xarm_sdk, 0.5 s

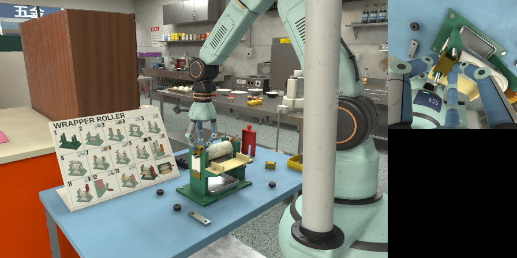R 410 62 183, 0 3 -100, 5 -100 -3, 16, tips 0 -33 147, 4 5 145, -8 5 145. Base. Camera -285 672 501, 74 -61 -27, -64 -77 0
arm.set_servo_cartesian([410.4, 62.0, 182.9, -178.0, 0.1, 2.9])
arm.set_gripper_position(97)
arm.move_thumb(0.0, -32.8, 147.1)
arm.move_index(4.1, 4.6, 145.5)
arm.move_middle(-8.1, 4.8, 144.6)
base.move(0.0, 0.0, 0.0)

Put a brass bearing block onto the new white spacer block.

arm.set_servo_cartesian([410.2, 62.0, 182.2, -178.0, 0.1, 2.9])
arm.set_gripper_position(420)
arm.move_thumb(0.0, -42.5, 146.9)
arm.move_index(43.7, 24.8, 143.8)
arm.move_middle(-31.9, 18.9, 146.8)
base.move(-0.1, 0.1, 0.0)
